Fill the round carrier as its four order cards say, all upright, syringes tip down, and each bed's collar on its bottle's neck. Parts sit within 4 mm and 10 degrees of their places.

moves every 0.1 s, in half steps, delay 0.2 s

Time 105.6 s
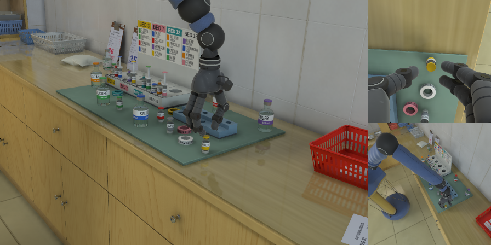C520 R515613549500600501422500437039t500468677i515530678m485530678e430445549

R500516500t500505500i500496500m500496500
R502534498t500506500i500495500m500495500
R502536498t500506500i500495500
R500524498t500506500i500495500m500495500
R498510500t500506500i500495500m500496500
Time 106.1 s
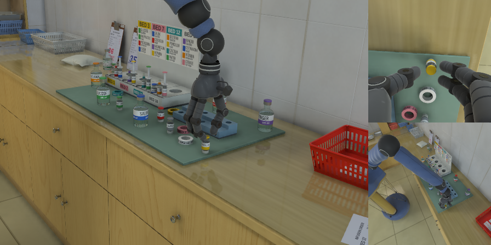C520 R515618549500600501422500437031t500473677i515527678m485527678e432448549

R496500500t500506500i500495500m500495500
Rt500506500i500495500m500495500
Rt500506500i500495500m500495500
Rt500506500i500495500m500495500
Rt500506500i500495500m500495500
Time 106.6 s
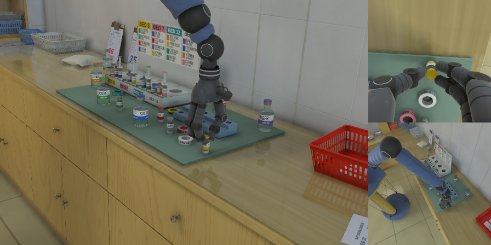C520 R515620549500600500422500437015t500482677i515519678m485520678e433450549

Rt500502499i500499500m500499500
Rt500505497i500497498m500497498
Rt500508495i500494497m500494497
R498494500t500510496i500492497m500493497
R496482504
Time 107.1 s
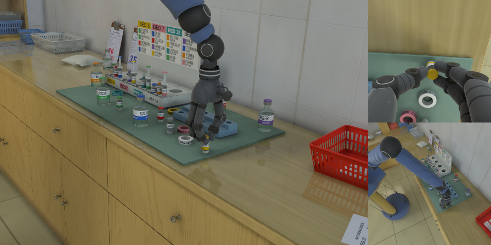C520 R515621549500600500422500437009t500485677i515517678m485518678e433450549

R490466512
R477446529i500493498
R463432551
R452436571
R446450582
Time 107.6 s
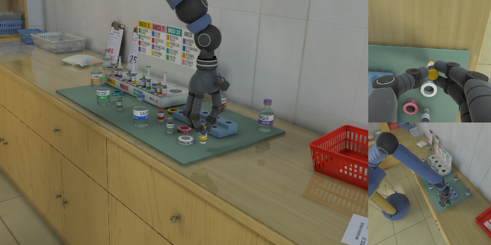C520 R512612554501600500422501437008t500486676i515516678m485517678e430445550

R444464586500500502500
R441472588
R439478590
R437480590
R437484590
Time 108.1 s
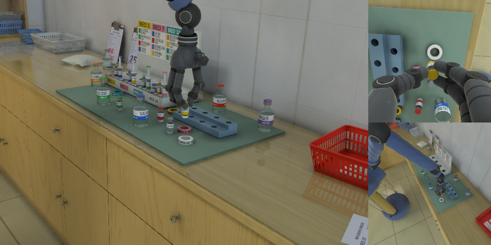C520 R497601577501600500422500437008t500486676i515516678m485517678e421431555

R439486590500500502500
R439490592
R439490592
R437490590502500504500
R437490590
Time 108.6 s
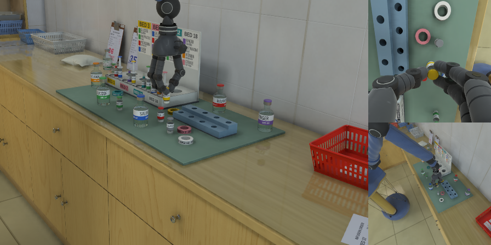C520 R481598602500600499422500437008t500486676i515516678m485517678e417426561

R439490592500500502500
R439490592
R439492592
R441492592e515510542
R441494592500500502500e517512550
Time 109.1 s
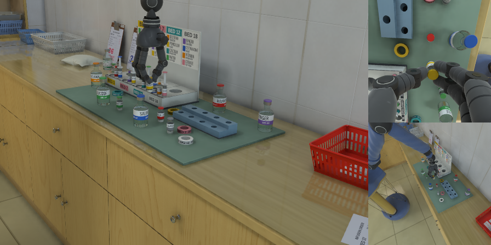C520 R465596628499600498422498437008t500486676i515516678m485517678e418425569

R443494594e521518551
R447498597502498502500e523522553
R451500597e522524559
R457504599502500502500e524528565
R463508601e526534573
